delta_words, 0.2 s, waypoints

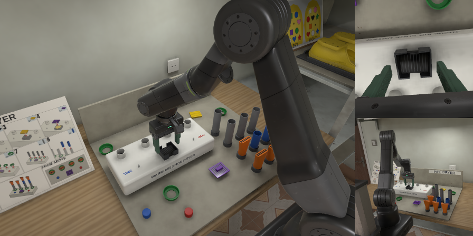R -35 619 600, 0 100 0, -83 0 -56, 74. Base. Camera 743, 0 63 77, 100 0 0

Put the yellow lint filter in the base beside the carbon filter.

R right 7 up 23 away 15 cw 1
